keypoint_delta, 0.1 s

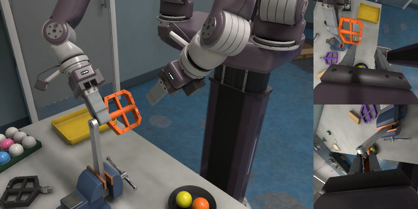R -124 358 541, 46 76 -45, -38 63 68, 23. L 17 300 563, -45 77 46, 72 0 70, 55. Base. Camera 614, 1 51 86, 100 -1 0

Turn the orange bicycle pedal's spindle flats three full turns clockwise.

R481536522524441477552420439 L501500499499500501499500501 B500500500
